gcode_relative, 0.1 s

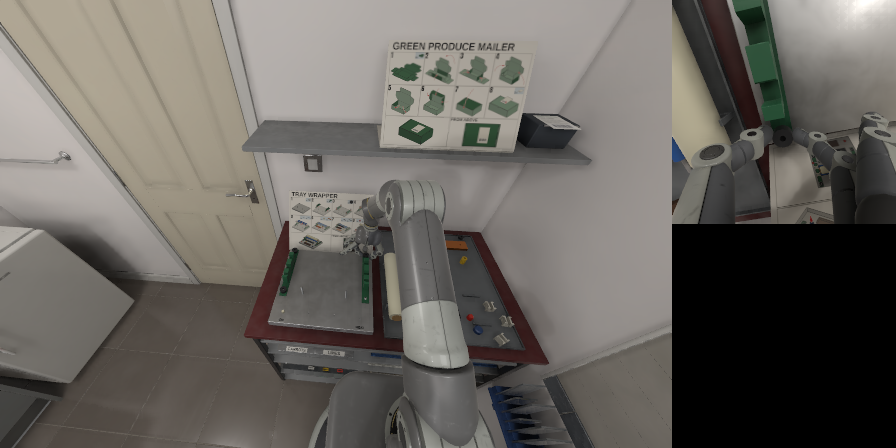R 687 93 66, -2 2 -100, 24 97 1, 23, tips 0 -26 175, 30 107 171, 0 20 177, -30 109 169. Base. Camera 22 165 892, 72 7 -69, 10 -99 0

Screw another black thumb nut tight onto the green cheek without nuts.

G91 G1 X-0.9 Y-0.5 Z0.1 A0.1 B-0.6 C10.0 S25.5
